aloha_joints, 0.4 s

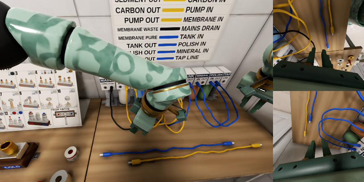R joints 99 77 -74 116 128 -131 144, 458 -430 184, 12 -21 -97, 87 49 0, 21. L joints 130 -8 -112 95 -104 102 -55, 434 -24 149, 17 34 -93, -89 45 0, 21. Torso joints 226. Base. Head -5 39. Camera 201 -8 491, 77 -6 -63, -8 -100 0
[2.275, -0.134, -1.956, 1.665, -1.813, 1.782, -0.954, 0.20, 1.735, 1.352, -1.287, 2.031, 2.237, -2.284, 2.517, 0.19, 0.226, 0.000, 0.000, 0.000, -0.082, 0.681]

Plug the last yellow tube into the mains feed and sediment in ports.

[2.160, -0.190, -1.952, 1.673, -1.802, 1.813, -0.582, 0.20, 1.616, 1.536, -1.362, 2.107, 1.999, -2.131, 2.634, 0.19, 0.225, 0.000, 0.000, 0.000, -0.084, 0.684]
